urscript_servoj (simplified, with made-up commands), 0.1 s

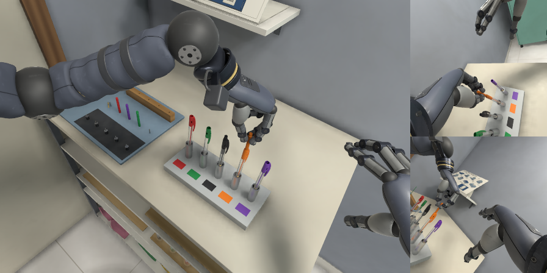R joints 27 78 -49 110 22 15 48, 537 -258 240, 55 48 -68, 51 45 73, 96, tips 15 -12 123, 21 106 124, 4 106 125, -13 107 122, -28 104 102. L joints 50 9 -50 97 38 -80 15, 546 -67 208, 4 -5 -100, -71 71 -6, 0, tips 15 -40 125, 24 -55 125, 6 -54 125, -10 -40 65, -21 -39 58. Torso joints 817. Base. Camera 214 -182 553, 58 38 -72, 61 -79 8
right: servoj([0.4728, 1.3527, -0.8535, 1.9190, 0.3758, 0.2548, 0.8362])
right: rq_move(0)
right: set_thumb([0.015, -0.012, 0.123])
right: set_index([0.021, 0.106, 0.124])
right: set_middle([0.004, 0.106, 0.125])
right: set_ring([-0.013, 0.107, 0.122])
right: set_little([-0.028, 0.104, 0.102])
left: servoj([0.8750, 0.1638, -0.8733, 1.6928, 0.6554, -1.3946, 0.2610])
left: rq_move(255)
left: set_thumb([0.015, -0.040, 0.125])
left: set_index([0.024, -0.055, 0.125])
left: set_middle([0.006, -0.054, 0.125])
left: set_ring([-0.010, -0.040, 0.065])
left: set_little([-0.021, -0.039, 0.058])
set_torso([0.817])
set_base([0.000, 0.000, 0.0000])

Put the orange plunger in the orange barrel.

right: servoj([0.4719, 1.3528, -0.8525, 1.9202, 0.3763, 0.2538, 0.8350])
left: servoj([0.8717, 0.1644, -0.8752, 1.6915, 0.6524, -1.3906, 0.2598])
left: set_thumb([0.015, -0.042, 0.124])
left: set_index([0.024, -0.054, 0.125])
left: set_middle([0.006, -0.053, 0.125])
left: set_ring([-0.010, -0.041, 0.065])
left: set_little([-0.021, -0.039, 0.059])
set_base([0.000, 0.000, -0.0001])
